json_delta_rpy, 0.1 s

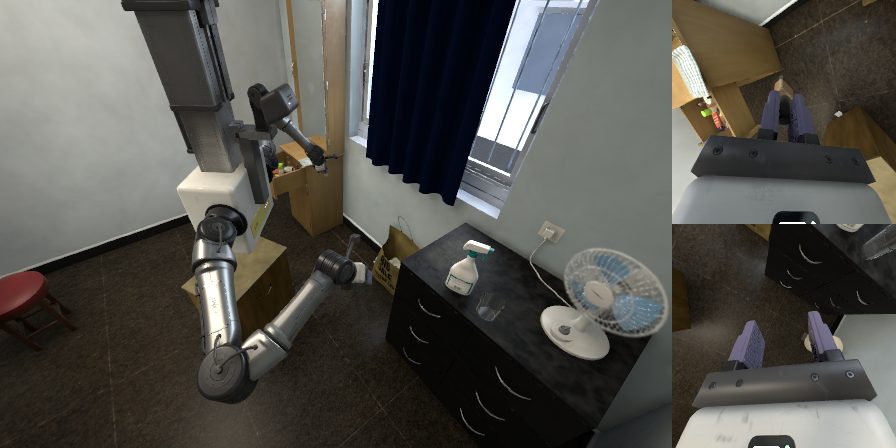R 465 -235 1109, 39 47 -79, 92 -21 33, 55. L 227 715 939, 19 46 -87, 12 -89 -45, 14. Base. Camera 455 -781 1790, -8 76 -65, 100 10 -1

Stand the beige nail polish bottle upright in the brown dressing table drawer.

{"left": {"grip": 0.00}, "base": {"forward": -1.2, "left": 1.0, "turn_left": 0.0}}
